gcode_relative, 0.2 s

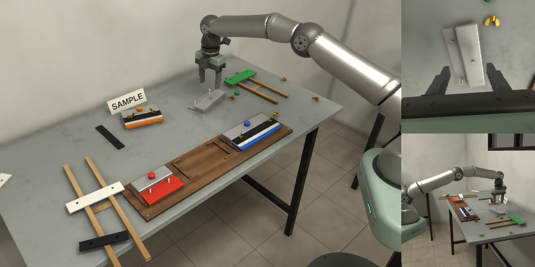R 650 -384 90, 0 0 -100, -86 51 0, 65. Camera 481 813 768, 13 -78 -61, -99 -17 0

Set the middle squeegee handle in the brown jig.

G91 G1 X0.0 Y1.0 Z-4.8 A0.0 B0.0 C0.4 S64.7
